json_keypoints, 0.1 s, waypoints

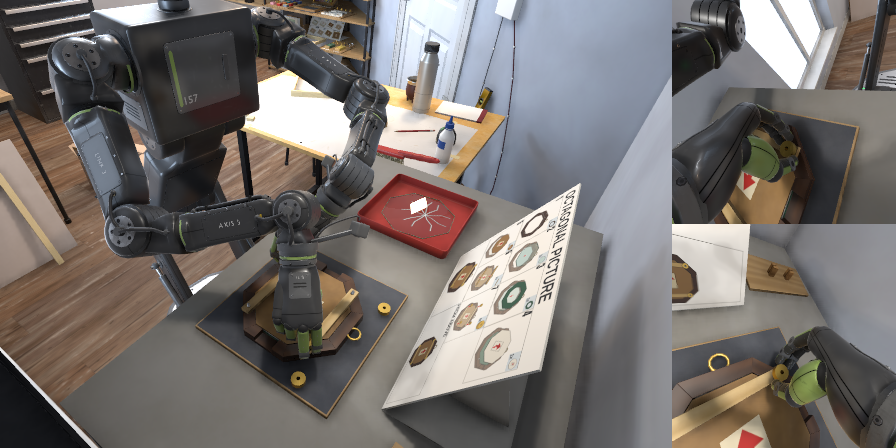R 597 -180 53, 0 0 -100, 73 -68 0, 22, tips 14 29 124, 24 65 125, 5 66 126, -10 43 56, -22 42 51. L 436 -59 53, 0 0 -100, 55 83 0, 22, tips 16 -28 124, 24 -63 125, 6 -66 125, -10 -42 56, -22 -42 51. Base. Camera 879 -453 632, -50 59 -64, 74 67 4
{"right": {"points": [597.4, -179.8, 172.9, 582.0, -165.3, 53.0, 612.6, -193.8, 52.9], "thumb": [14.4, 28.6, 123.6], "index": [23.7, 64.9, 125.1], "middle": [5.4, 66.0, 125.6], "ring": [-10.0, 42.6, 55.9], "little": [-22.0, 42.1, 51.1]}, "left": {"points": [436.4, -58.9, 172.6, 448.1, -41.4, 52.6, 424.9, -76.3, 52.6], "thumb": [16.0, -28.0, 124.3], "index": [24.3, -63.3, 124.9], "middle": [5.8, -66.4, 125.0], "ring": [-10.4, -42.5, 56.1], "little": [-21.9, -41.7, 50.8]}, "base": [0.0, 0.0, 0.000]}

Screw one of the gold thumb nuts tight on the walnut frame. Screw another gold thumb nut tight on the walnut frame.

{"right": {"points": [596.7, -181.2, 174.5, 576.7, -171.5, 54.6, 616.1, -190.3, 54.5], "thumb": [14.5, 26.7, 123.6], "index": [23.8, 65.3, 125.0], "middle": [5.4, 66.0, 125.4], "ring": [-10.1, 42.7, 55.6], "little": [-21.7, 42.1, 51.2]}, "left": {"points": [437.0, -58.9, 173.5, 442.5, -36.4, 53.5, 431.3, -81.1, 53.4], "thumb": [16.1, -26.2, 124.4], "index": [24.4, -65.7, 125.2], "middle": [5.8, -67.4, 125.0], "ring": [-10.6, -42.7, 55.8], "little": [-21.5, -41.7, 50.7]}, "base": [0.1, 0.3, -0.001]}
